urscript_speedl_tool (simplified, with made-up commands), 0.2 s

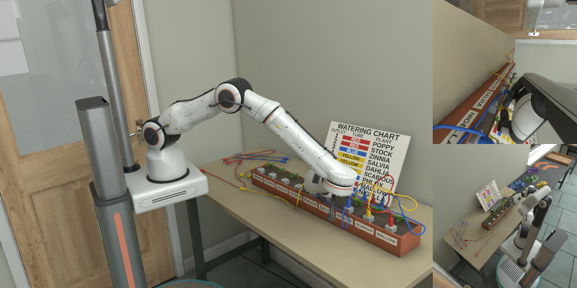R 361 649 1208, 58 58 58, -70 0 71, 0, tips 23 52 155, 26 79 158, 9 64 89, -15 62 79, -31 60 72. Base. Camera 1558, -3 33 94, 100 10 0

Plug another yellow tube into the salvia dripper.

speedl(in_tool([0.018, -0.001, -0.010, 0.00, 0.00, 0.00]), a=5)
rq_move(254)
set_thumb([0.001, 0.014, -0.006])
set_index([0.003, -0.015, -0.010])
set_middle([0.000, 0.000, 0.000])
set_ring([0.000, 0.000, 0.000])
set_little([0.000, 0.000, 0.000])
set_base([0.000, 0.000, 0.00])
